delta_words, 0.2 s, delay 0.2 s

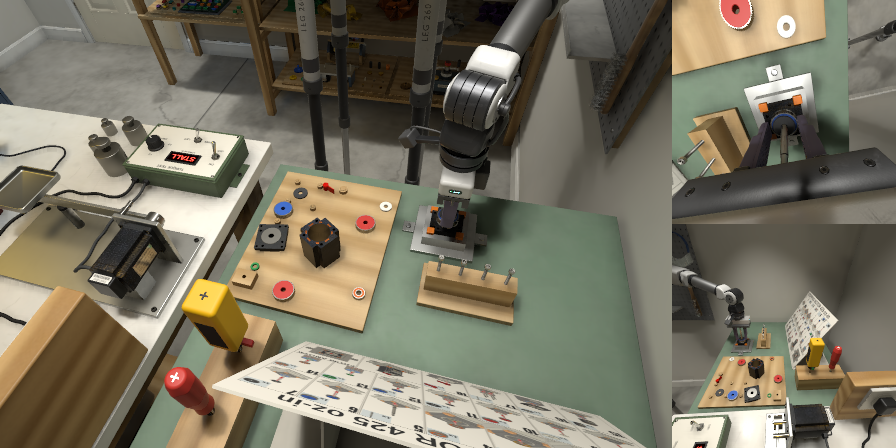R 161 545 456, 0 100 0, 28 0 96, 37. Base. Camera 612, -5 78 62, 100 7 0

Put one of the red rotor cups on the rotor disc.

R up 21 B500500500
